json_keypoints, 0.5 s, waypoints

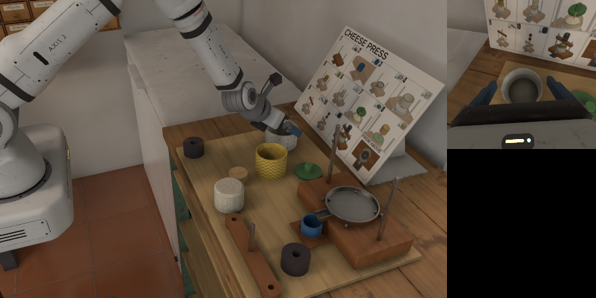R 743 76 78, 70 28 -66, 37 -93 -1, 106. Camera 274 -793 694, 26 77 -58, 95 -33 -1
{"arm": {"points": [659.5, 42.2, 157.4, 719.8, 134.8, 78.9, 766.0, 17.5, 77.3]}}

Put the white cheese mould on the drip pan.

{"arm": {"points": [661.4, 41.9, 146.7, 731.1, 111.0, 68.4, 758.7, 42.4, 67.3]}}
